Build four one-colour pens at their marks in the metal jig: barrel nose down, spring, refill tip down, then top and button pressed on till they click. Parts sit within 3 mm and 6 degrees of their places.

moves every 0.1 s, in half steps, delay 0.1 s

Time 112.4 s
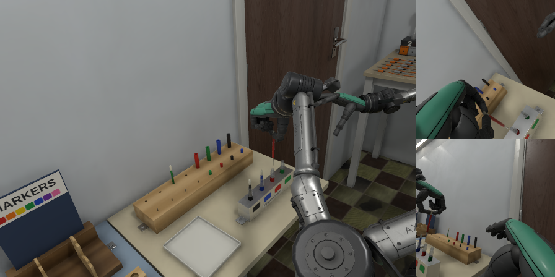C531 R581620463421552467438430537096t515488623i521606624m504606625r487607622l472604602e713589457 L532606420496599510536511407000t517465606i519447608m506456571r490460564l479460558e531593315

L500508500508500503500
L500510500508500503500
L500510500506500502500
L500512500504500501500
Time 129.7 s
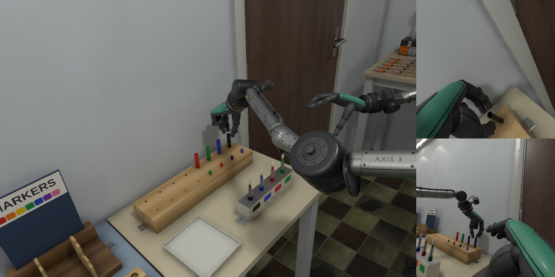C531 R581620463421552467438430537096t515488623i521606624m504606625r487607622l472604602e713589457 L506627469497600506553507415021t515471624i523435625m506436626r490460566l478461560e544588364

L500514500
L500514500
hold
hold
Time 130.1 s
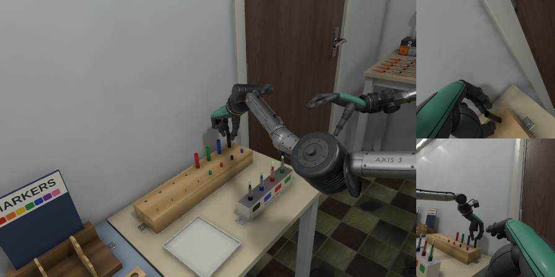C531 R581620463421552467438430537096t515488623i521606624m504606625r487607622l472604602e713589457 L506630469496600506553507415021t515471624i523435625m506436626r490460566l478461560e544589365

hold
Lt500496501i500504500m500505500
hold
Lt500495500i500505500m500506500
Lt500494500i500505500m500506500
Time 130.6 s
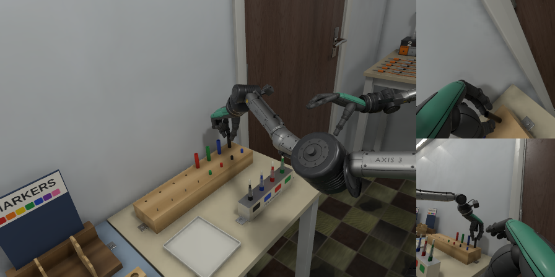C531 R581620463421552467438430537096t515488623i521606624m504606625r487607622l472604602e713589457 L506630469496600506553507415012t515467625i523439625m506441626r490460566l478461560e544589365

Lt500494500i500505500m500506500
Lt500495500i500505500m500506500
Lt500498499i500501499m500501499
Lt501493498i499503499m500502498r500500499l500500499
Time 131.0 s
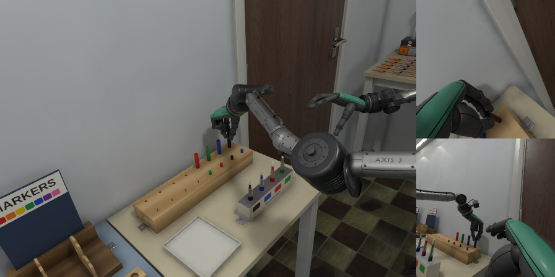C531 R581620463421552467438430537096t515488623i521606624m504606625r487607622l472604602e713589457 L506630469496600506553507415005t515464625i524443626m506446626r490460566l478461560e544589365

Lt501491497m500502498r500500497l501500497
Li499504499m500504498
L500498500i499505498r500500497l501499497
L500492500i499506498r500500497l500500498
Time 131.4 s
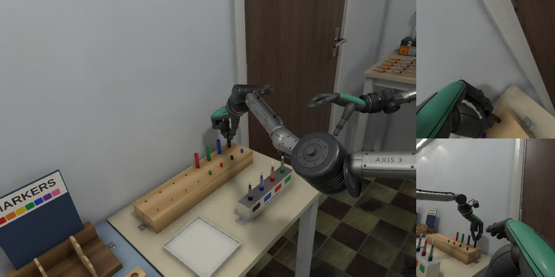C531 R581620463421552467438430537096t515488623i521606624m504606625r487607622l472604602e713589457 L506630469496600506553507415004t515462624i524442626m506446625r490460563l479461557e544589365

L500484500r500500497l500500498
L501476498m500503499r500500497l500500498
L501470498
L500466500
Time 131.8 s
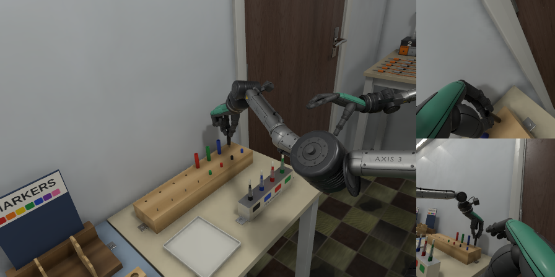C531 R581620463421552467438430537096t515488623i521606624m504606625r487607622l472604602e713589457 L506626469496600506553507415003t515463624i524442626m506446625r490460560l479460554e544588364

L501462496r500499499l500499499
L502460488
L504460465500502500500
L508462435500506500500r500499499l500499499
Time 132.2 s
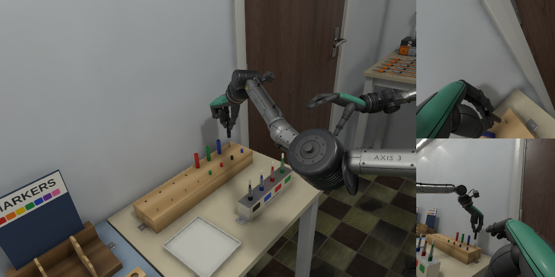C531 R582620463421552467438430537096t515488623i521606624m504606625r487607622l472604602e713589457 L506618467496600506553507415004t515463624i524442626m506446625r490459559l478459553e542586364

L510470410501508498500e455522410
L510476400501508498500
L511482396498508499500
L513484396498508499500
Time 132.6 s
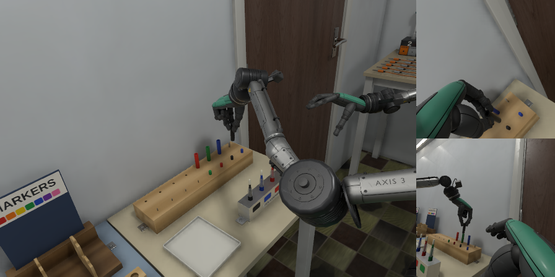C531 R581620463421552467438430537096t515488623i521606624m504606625r487607622l472604602e713589457 L508612449496600507548508413003t515463624i524442626m506446625r490459558l478458552e534591346

L512484398499510497500
L512484398501510498500
L511484396501508498500
L511484396498508499500
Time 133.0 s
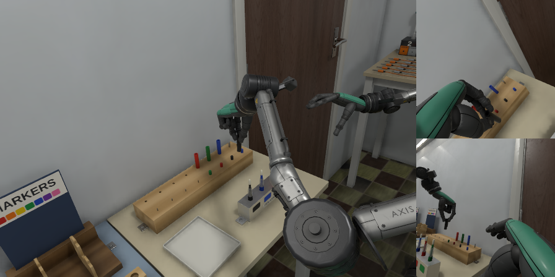C531 R581620463421552467438430537096t515488623i521606624m504606625r487607622l472604602e713589457 L512608424496600508542509410003t515463624i524442626m506446625r490459558l478458552e530592319

L511488398498508499500
L511498402499508497500e508462388
L510510423499508497500
L506522451
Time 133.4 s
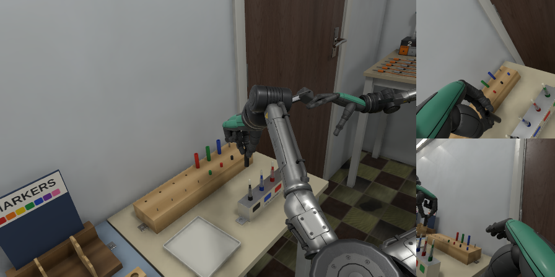C531 R582620463421552467438430537096t515488623i521606624m504606625r487607622l472604602e713589457 L515607405497600508537509407003t515463624i524442626m506446625r490459558l478458552e532586297

L502522477
L500512494
L500502500500500500500
L500500500
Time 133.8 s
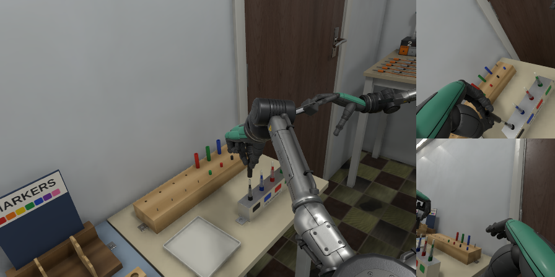C531 R581620463421552467438430537096t515488623i521606624m504606625r487607622l472604602e713589457 L515611402497600507536508407003t515463624i524442626m506446625r490459558l478458552e533584293

hold
L498502499
L498504499501500496500
L497508501502500494500
L497508501502500494500
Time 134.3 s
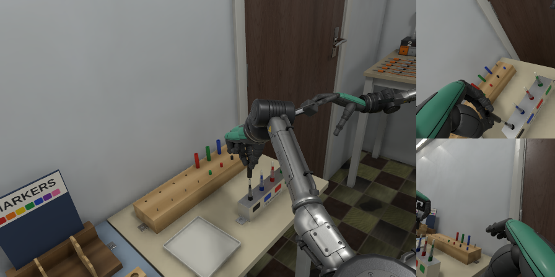C531 R581620463421552467438430537096t515488623i521606624m504606625r487607622l472604602e713589457 L515611402498600508536508407003t515463624i524442626m506446625r490459558l478458552e533584293

L498510499
L498512499
L500514500
L501518498
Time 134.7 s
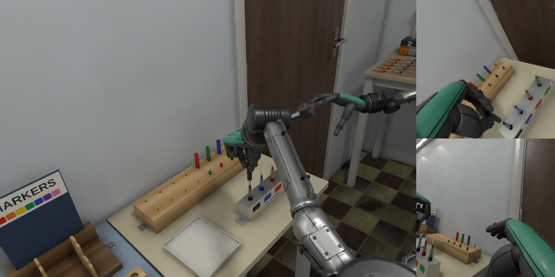C531 R581620463421552467438430537096t515488623i521606624m504606625r487607622l472604602e713589457 L514613402501600509537508407003t515463624i524442626m506446625r490459558l478458552e534585293

L501522498
L501524498
L501520498
L500514500
